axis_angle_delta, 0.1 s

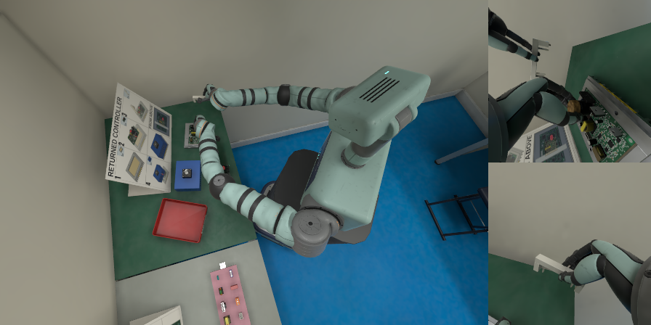R 660 -192 131, 45 9 -89, 43 -89 13, 9, tips 12 30 105, 18 52 107, 2 51 108. L 650 -64 54, 45 15 -88, -42 91 -6, 21, tips 14 -24 106, 18 -59 107, 3 -56 107. Base. Camera 230 348 1005, 12 -34 -93, -90 -43 3

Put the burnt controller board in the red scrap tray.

right position: 0.0 0.0 0.0; gripper: 0.0; thumb: 0.0 1.5 -0.5; index: -0.1 -0.8 -0.2; middle: 0.1 -0.7 -0.3
left position: 0.0 0.0 1.8; rotation: -0.22 -0.88 -0.43 0.1; gripper: 0.6; thumb: 0.0 -1.5 -0.4; index: -0.1 0.7 -0.1; middle: 0.0 0.6 -0.2
base: 0.0 0.0 0.0
